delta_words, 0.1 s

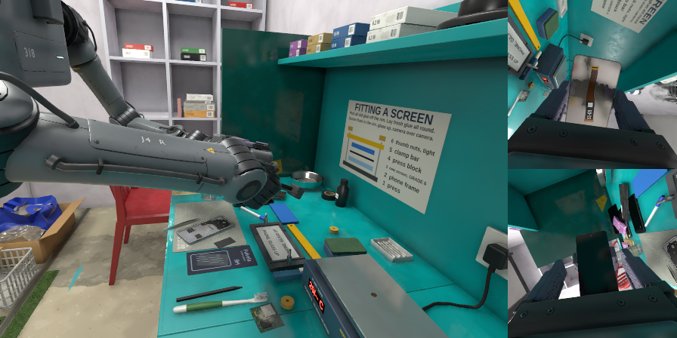R 18 203 645, 3 14 99, -15 98 -14, 90. L -5 210 717, 84 5 -55, 15 -98 13, 72. Base. Camera 1185, 1 31 95, 100 -4 0

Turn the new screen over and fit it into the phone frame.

R left 8 away 11 tipaway 1 L right 0 tipaway 0 close 10 B500500500
